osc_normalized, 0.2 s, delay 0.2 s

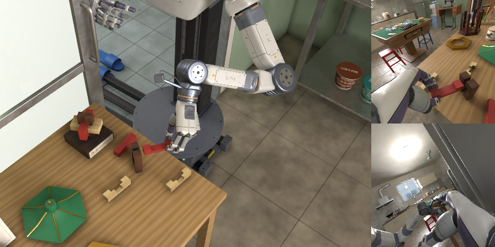R 321 -2 280, -29 94 -15, 86 33 39, 96, tips 15 -12 123, 21 106 124, 4 106 125, -13 107 122, -28 104 102. L 527 325 83, 33 -25 -91, -60 -80 0, 17, tips 15 -32 124, 24 -63 125, 6 -64 125, -10 -43 56, -22 -42 51. Camera 1147 766 1089, -54 -34 -77, -58 82 5

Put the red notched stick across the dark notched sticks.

[0.000, 0.000, 0.000, 0.000, 0.000, 0.000, -1.00, 0.000, 0.000, 0.000, 0.000, 0.000, 0.000, 0.000, 0.000, 0.000, 0.000, 0.000, 0.000, 0.000, 0.000, 0.000, 0.000, 0.000, -0.012, 0.000, 0.000, 0.000, 0.96, 0.000, 0.000, 0.000, 0.000, 0.000, 0.000, 0.000, 0.000, 0.000, 0.000, 0.000, 0.000, 0.000, 0.000, 0.000]
